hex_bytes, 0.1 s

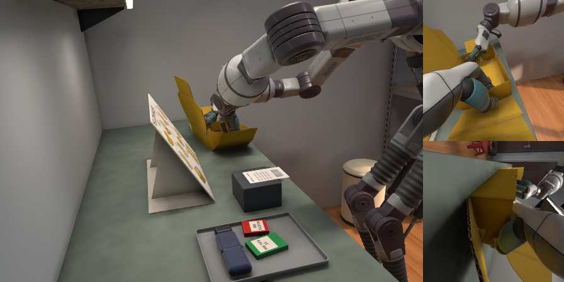R -89 445 1523, -81 53 -26, 31 1 -95, 0, tips 18 48 152, 35 65 154, 5 65 153. L 63 455 1318, 24 96 12, 40 1 -92, 0, tips 22 -48 152, 29 -65 154, 6 -65 154. Base. Camera 489, -2 32 95, 100 8 0

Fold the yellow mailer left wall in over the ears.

8137FD7F3800800800FFF800800800800800800800800800800800800800800800FFF800800800800800800800800800800800800
